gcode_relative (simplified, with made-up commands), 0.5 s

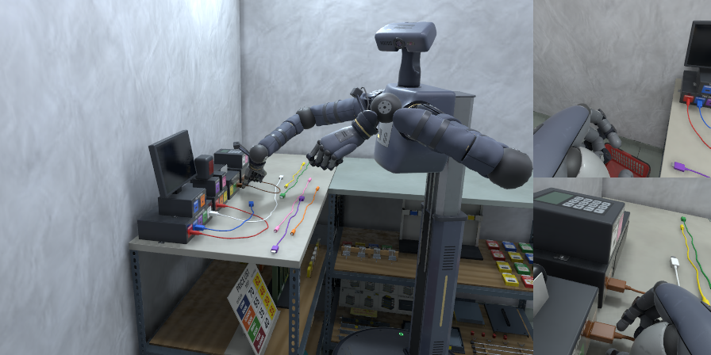R 586 -361 39, 41 -21 -89, -42 -91 2, 12, tips 15 28 125, 15 66 126, 6 44 71, -10 40 62, -21 40 57. L 401 358 309, 17 -47 -86, -94 -34 0, 15, tips 17 -26 106, 17 -68 108, 7 -44 74, -10 -40 66, -21 -39 60. Base. Camera 639 1543 636, -7 -96 -29, -100 7 0

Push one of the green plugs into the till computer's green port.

T1 G91 G1 X-51.4 Y8.9 Z12.0 A-0.3 B-0.7 C16.8 S18.9
T1 M100 (thumb) -0.2 2.2 0.1
T1 M100 (index) 0.2 -1.0 -0.2
T1 M100 (ring) 0.1 0.0 2.6
T1 M100 (little) -0.4 -0.2 1.3
